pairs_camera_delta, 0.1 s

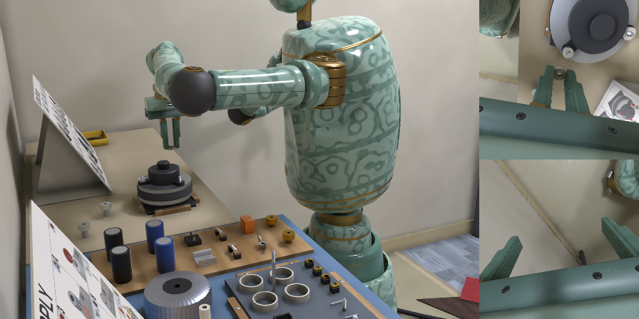R 259 -75 1980, 5 94 33, 0 33 -94, 110. L -173 -40 1309, 3 95 32, -93 14 -33, 16. Base. Camera 1328, -3 -95 -32

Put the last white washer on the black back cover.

R: position x=+0 y=+0 z=+0 | L: position x=+15 y=+14 z=-51 rotation rx=-0.4 ry=-12.2 rz=-4.6 grip=-16 | base forward=+0 left=+0 turn_left=+0.0
